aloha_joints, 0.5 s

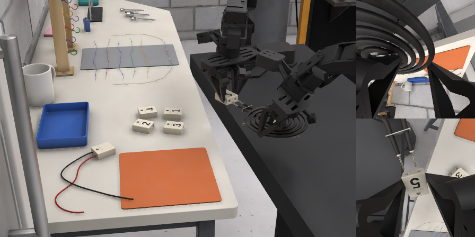R joints 69 16 91 -3 75 138, 218 -82 88, 3 -5 -100, 93 37 1, 34. L joints 82 -1 121 -36 41 56, 193 93 92, 44 -33 -84, 73 68 11, 42. Camera 586 959 639, -20 -85 -49, -97 23 0
[1.429, -0.024, 2.115, -0.624, 0.718, 0.982, 0.63, 1.206, 0.281, 1.595, -0.046, 1.301, 2.410, 0.52]

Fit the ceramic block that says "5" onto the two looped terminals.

[1.429, -0.024, 2.115, -0.624, 0.718, 0.982, 0.48, 1.222, 0.315, 1.551, -0.038, 1.332, 2.425, 0.37]
